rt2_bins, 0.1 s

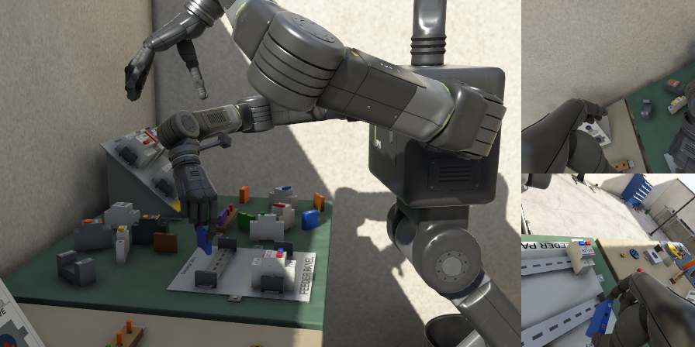R 446 -2 97, 0 0 -100, -42 91 0, 31, tips 15 15 124, 16 79 126, 6 43 65, -10 41 57, -22 41 52. L 496 92 387, 0 0 -100, -100 0 0, 96, tips 15 12 123, 21 -106 124, 4 -106 125, -13 -107 122, -28 -104 102. Base. Camera 376 996 458, -5 -97 -23, -100 4 1

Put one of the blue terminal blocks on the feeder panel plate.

0 112 124 128 128 128 152 211 128 128 128 128 128 128 128 128 128 128 128 128 128 128 128 128 128 128 128 128 128 0 128 128 128 128 128 128 128 128 128 128 128 128 128 128 128 128 128 128
